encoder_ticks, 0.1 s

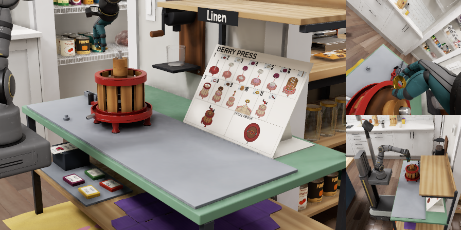R joints -57 17 -73 91 53 88 -98, 445 78 275, 0 -1 -100, 20 98 -1, 33, tips 13 15 104, 18 61 105, 3 61 105. Torso joints 494. Base. Camera -350 -1388 558, 57 77 -30, 80 -60 0
1403,2242,1221,3081,2649,3054,934,33,13,15,104,18,61,105,3,61,105,494,0,0,2048

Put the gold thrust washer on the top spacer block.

1634,2376,1307,2906,2753,3188,896,18,14,24,103,18,56,104,3,58,105,494,0,0,2048
